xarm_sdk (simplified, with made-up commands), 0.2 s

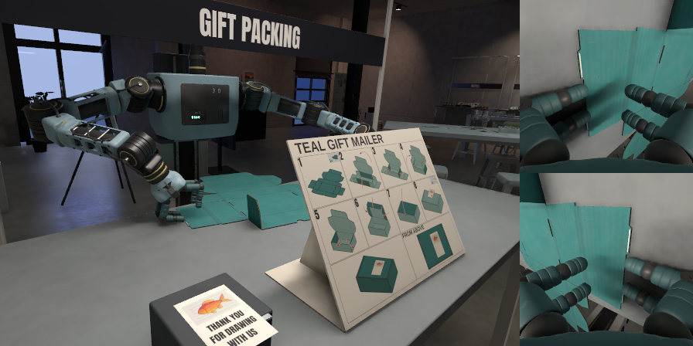R 431 -227 13, 9 56 -82, -13 -81 -57, 39, tips 19 -28 112, 19 27 112, -19 27 111, -19 -27 111. L 510 271 12, -9 -56 -82, -12 -81 57, 39, tips 19 27 112, 19 -27 112, -19 -27 112, -19 27 112. Base. Camera 1175 -595 349, -75 61 -26, 62 78 3
right.set_servo_cartesian([431.0, -227.1, 12.5, -145.3, 0.0, -9.0])
right.set_gripper_position(294)
right.move_thumb(18.6, -27.8, 112.0)
right.move_index(18.6, 27.1, 111.6)
right.move_middle(-18.6, 27.0, 111.3)
right.move_ring(-18.6, -27.1, 111.4)
left.set_servo_cartesian([509.5, 270.7, 12.3, 145.2, 0.1, -8.8])
left.set_gripper_position(293)
left.move_thumb(18.6, 27.4, 111.6)
left.move_index(18.6, -27.4, 111.7)
left.move_middle(-18.6, -27.3, 111.7)
left.move_ring(-18.6, 27.0, 111.7)
base.move(0.0, 0.0, 0.0)

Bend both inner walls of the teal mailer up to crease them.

right.set_servo_cartesian([432.7, -221.1, 14.1, -144.5, 0.2, -9.0])
right.set_gripper_position(298)
right.move_thumb(18.6, -27.8, 112.1)
right.move_index(18.6, 27.3, 111.7)
right.move_middle(-18.6, 27.3, 111.4)
right.move_ring(-18.6, -27.3, 112.2)
left.set_servo_cartesian([508.6, 264.9, 12.8, 144.5, -0.1, -8.7])
left.set_gripper_position(297)
left.move_thumb(18.6, 26.9, 111.4)
left.move_index(18.6, -28.1, 111.9)
left.move_middle(-18.6, -27.0, 111.7)
left.move_ring(-18.6, 27.8, 111.5)
base.move(-0.1, 0.1, 0.0)
